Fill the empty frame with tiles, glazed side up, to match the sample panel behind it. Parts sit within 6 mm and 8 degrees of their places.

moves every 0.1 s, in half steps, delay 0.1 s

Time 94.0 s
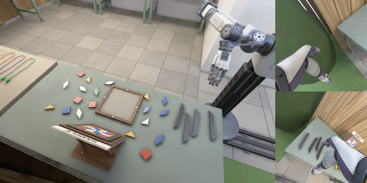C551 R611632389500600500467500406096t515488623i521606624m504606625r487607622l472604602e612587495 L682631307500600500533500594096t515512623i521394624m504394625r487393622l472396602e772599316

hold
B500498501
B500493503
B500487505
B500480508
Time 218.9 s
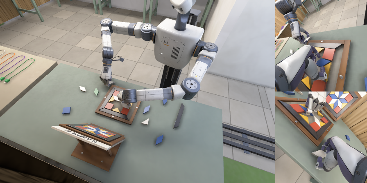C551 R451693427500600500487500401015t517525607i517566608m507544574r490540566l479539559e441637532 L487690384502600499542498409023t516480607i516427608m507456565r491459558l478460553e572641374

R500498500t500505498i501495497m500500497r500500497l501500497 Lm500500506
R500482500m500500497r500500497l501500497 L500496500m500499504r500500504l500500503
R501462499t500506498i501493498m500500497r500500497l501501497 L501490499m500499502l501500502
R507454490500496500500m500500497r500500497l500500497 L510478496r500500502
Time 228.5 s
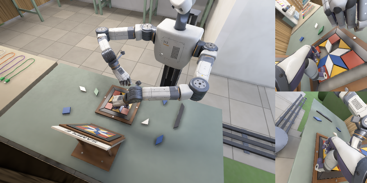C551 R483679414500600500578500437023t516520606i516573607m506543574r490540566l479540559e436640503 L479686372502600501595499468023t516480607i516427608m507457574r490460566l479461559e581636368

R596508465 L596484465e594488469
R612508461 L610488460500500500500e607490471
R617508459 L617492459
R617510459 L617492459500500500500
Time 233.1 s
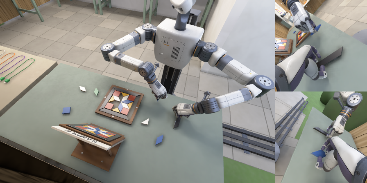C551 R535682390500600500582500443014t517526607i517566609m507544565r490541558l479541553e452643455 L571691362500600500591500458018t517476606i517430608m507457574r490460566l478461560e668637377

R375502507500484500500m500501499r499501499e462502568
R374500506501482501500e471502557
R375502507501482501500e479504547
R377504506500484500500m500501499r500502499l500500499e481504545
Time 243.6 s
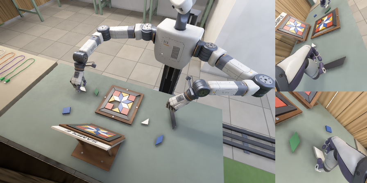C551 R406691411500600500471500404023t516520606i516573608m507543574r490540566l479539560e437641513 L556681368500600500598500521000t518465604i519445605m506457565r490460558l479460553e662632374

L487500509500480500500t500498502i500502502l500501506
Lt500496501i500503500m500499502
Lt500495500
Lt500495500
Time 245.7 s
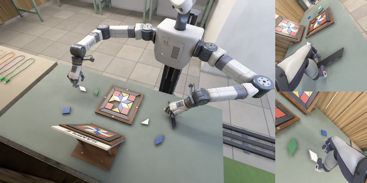C551 R406678411500600500471500404023t516520606i516573608m507543574r490540566l479539560e436638512 L559690364500600500600500502017t517476607i517430608m507456574r490460566l479461559e664635375

L500500500
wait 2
L500502500
L500506500
L501512501
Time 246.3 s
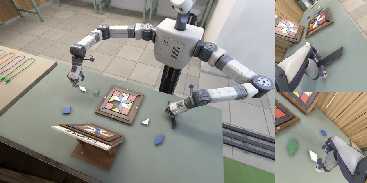C551 R406678411500600500471500404023t516520606i516573608m507543574r490540566l479539560e436638512 L560691364500600500600500500017t517476607i517430608m507456574r490460566l479461559e664636375

L500514500
L500512500
hold
hold
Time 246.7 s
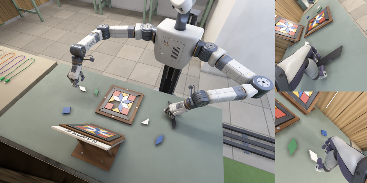C551 R406678411500600500471500404023t516520606i516573608m507543574r490540566l479539560e436638512 L560693364500600500600500501017t517476607i517430608m507456574r490460566l479461559e664636375

hold
R500502500 Lt501495500i501505500
R500504500 L500502500
R500508500 Li501505500
R500514500 Li500505500
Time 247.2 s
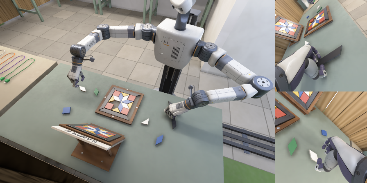C551 R406679411500600500471500404023t516520606i516573608m507543574r490540566l479539560e436638512 L560693364500600500600500501012t517472607i518434608m507456574r490460566l479461559e664636375

R500522500 Lt499504500i500505500
R500530500 Lt500502499i500501499
R500538500 Lt500498498i500502498m500500498r500500499l500500499
R500542500 Lm500500497r500500497l500500498
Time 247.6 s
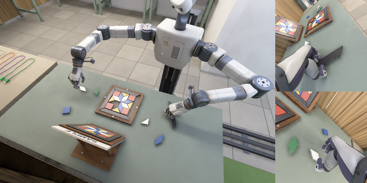C551 R406683411500600500471500404023t516520606i516573608m507543574r490540566l479539560e436639512 L560694364500600500600500501012t517474607i518438608m507456574r490460566l479461559e664636375

R500536500 Lt500496499i500503499m500500497l501500497
R500528500 L499498501i501505499m500500497r500500497
R500514500 L499494501t500496498i501506498m500500497r500500497l501499498
R500506500 L500486500t500495498i501507497m500500497l500500498
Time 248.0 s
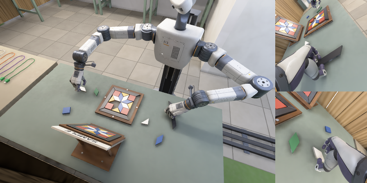C551 R406690411500600500471500404023t516520606i516573608m507543574r490540566l479539560e437641512 L560693364500600500600500501010t517471606i518436608m507456571r490460563l479461556e664636375

L500476500t500494498i501508497m500500497r500500497l500500498
L500468500m500500497l500499498
L497456500500498500500m500500497r500499497l500499498
L497450500500494500500
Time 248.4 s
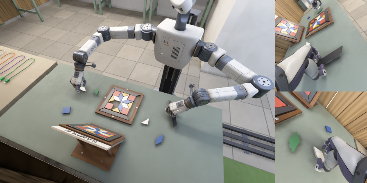C551 R406691411500600500471500404023t516520606i516573608m507543574r490540566l479539560e437642513 L560689364500600500600500501010t517471607i518437608m507456567r490460559l479460554e664635375

L493456501500490500500t500494496m500500497l500499498e496480496
L489470502500484500500m500499498r499499499
L480484505500476500500
R500502500 L474494505500470500500
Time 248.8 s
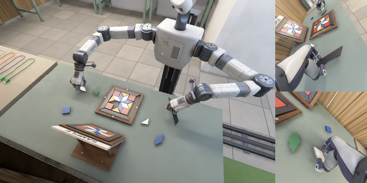C551 R406691411500600500471500404023t516520606i516573608m507543574r490540566l479539560e437642512 L558681364500600500600500508010t517471607i518437608m507456563r490459557l478459552e664632375

L469498505500462500500r500499499
L464500506500456500500
L463500507500452500500
L463500507500450500500
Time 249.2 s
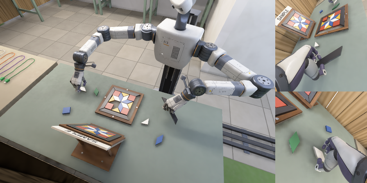C551 R406691411500600500471500404023t516520606i516573608m507543574r490540566l479539560e437642512 L552680365500600500594500533010t517471607i518437609m507455563r490458556l478459551e658632371

L462498506500450500500
L460498507500450500500e429492471
L460500507500450500500
L463500507500452500500
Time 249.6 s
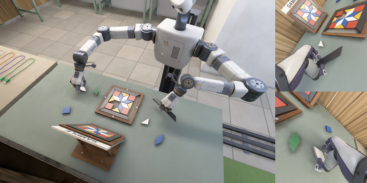C551 R406691411500600500471500404023t516520606i516573608m507543574r490540566l479539560e437642512 L544680366500600500577500563010t517471607i518437609m507455563r490458556l478459551e646631365

L463500507500452500500
L463498507499452499500
L462498506499450499500
L462498506500450500500e408496493
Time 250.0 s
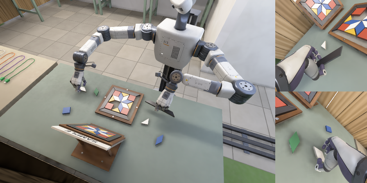C551 R406691411500600500471500404023t516520606i516573608m507543574r490540566l479539560e437642512 L537680368500600500551500586010t517471607i518437609m507455563r490458556l478459551e629631361

L463500507500452500500e411494498
L463500507500452500500e412498503
L463500507500452500500e412492508
Re500496500 L460500507500452500500e415474514
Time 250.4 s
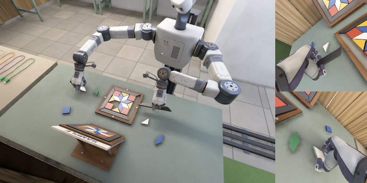C551 R406691411500600500471500404023t516520606i516573608m507543574r490540566l479539560e437641512 L529680369500600500519500598010t517471607i518437609m507455563r490458556l478459551e611631360

L463498507500452497500e417460517
L463498507501452499500e420452523
L463500507500452500500e424452527
L462500506500452500500e424454533
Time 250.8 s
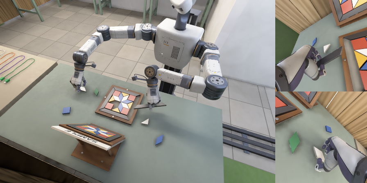C551 R406691411500600500471500404023t516520606i516573608m507543574r490540566l479539560e437641513 L521680371500600501484499599010t517471607i518437609m507455563r490458556l478459551e594624364

L462498506500452500500e425458537
L463498507500450500500e426462541
L463498507500452500500e433466543
L462498506500452500500e433482543
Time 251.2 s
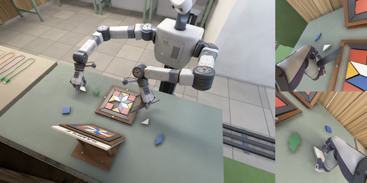C551 R406691411500600500471500404023t516520606i516573608m507543574r490540566l479539560e437641512 L514681372500600501451499587010t517471607i518437609m507455563r490458556l478459551e579615371

L462498506500452500500e442512535
L462498506500452500500e447542528
L464504506500452500500
L464510506500452500500
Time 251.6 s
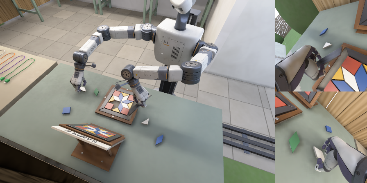C551 R406691411500600500471500404023t516520606i516573608m507543574r490540566l479539560e437641513 L506680373500600501425500566010t517471607i518437609m507455563r490458556l478459551e566617379

L467514506499458501500e449522539
L473518506499466501500e458514537
L481518504499476501500e471510527
L490514501500486500500
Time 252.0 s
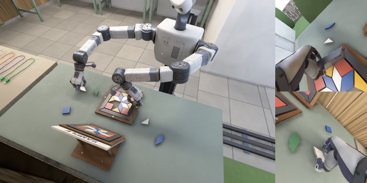C551 R405691411500600500471500404023t516520606i516573608m507543574r490540566l479539560e437641513 L499683374500600500408500540010t517471607i518437609m507455563r490458556l478459551e556622386

L496508498500494500500
hold
hold
hold
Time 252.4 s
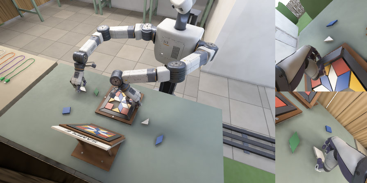C551 R406691411500600500471500404023t516520606i516573608m507543574r490540566l479539560e437641513 L498685374500600500406500534010t517471607i518437609m507455563r490458556l478459551e554624389

hold
R500502500 L501500501494500500500
R501504501 L501502501490500501500
R501508501 L500502503490500501500
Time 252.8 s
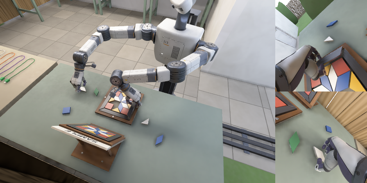C551 R406691411500600500471500404023t516520606i516573608m507543574r490540566l479539560e437641513 L498685374500600498406500534010t517471607i518437609m507455563r490458556l478459551e554624389

R500510500 L500504500493500501500
R500508500 L500514500e499514499
R500506500 L500524500e500524497
L500522500t500495497i502508495m500500499r500499499e499522499
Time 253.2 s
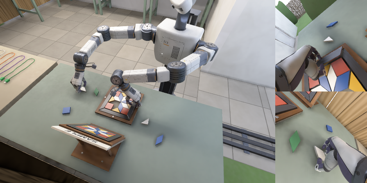C551 R406693411500600500471500404023t516520606i516573608m507543574r490540566l479539560e437641513 L498687374499600493406501534010t517471607i518437609m507455563r490458556l478459551e554625389

L500512500e499516499
hold
L501502501
hold
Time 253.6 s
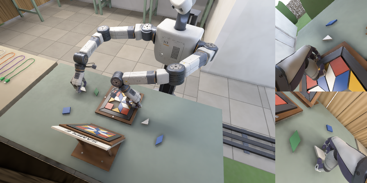C551 R406693411500600500471500404023t516520606i516573608m507543574r490540566l479539560e437642513 L498690374499600493406501534010t517471607i518437608m507455562r490457556l478459551e554628388

hold
hold
Rt501505500i501495500 Lt500497499i501504498
Lt501500500i500501500
Ri501495500 Lt500502500i500498500
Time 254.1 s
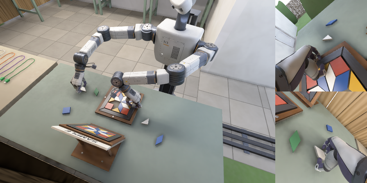C551 R406693411500600500471500404020t517522607i517571608m507543574r490540566l479539560e437642513 L498690375499600494406501534010t518471607i519437608m507455562r490457556l478459551e554628388

Rt500503500i500495500 Lt499505500i499495500
Ri500495500 Lt499509501i499489500m500501503r500501502l500501502
Rt500502500i500495500 Li499491500m500501507r500503503l501503503
Rt500500499i501498499 Lt500503499i499495500m500501509r500502506l501502505
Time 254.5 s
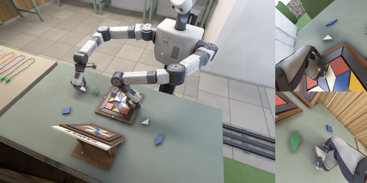C551 R406693411500600500471500404015t517525607i517566608m507543574r490540566l479539560e437642513 L498690375499600493406501534020t517478608i518430608m507456564r490458557l478459552e554628388

Rt500503498i501496498m500500497r500500498l500501498 Lt499500498r500501504l500501503
Rt500505498i501495497r500500497l501500497 Lm500500505l500500502
Rt500505498m500500497r500500497l501500497 Lr500500502l500500502
R500490500m500500497r500500497l501501497 L503492494
